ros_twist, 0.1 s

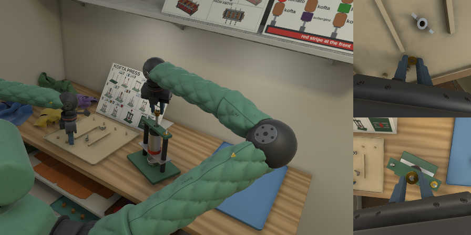R 634 -295 290, 34 -4 -94, -11 -99 0, 27. L 699 121 16, 0 0 -100, -85 -53 0, 20. Base. Camera -399 -463 843, 87 7 -48, 14 -98 11

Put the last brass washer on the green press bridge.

right_twist: {linear: {x: -0.002, y: -0.003, z: -0.129}, angular: {x: 0.00, y: 0.00, z: 0.00}}
right_gripper: {position: 0.019}
left_twist: {linear: {x: 0.000, y: 0.000, z: 0.000}, angular: {x: 0.00, y: 0.00, z: 0.00}}
left_gripper: {position: 0.019}
cmd_vel: {linear: {x: 0.000, y: 0.000}, angular: {z: 0.00}}
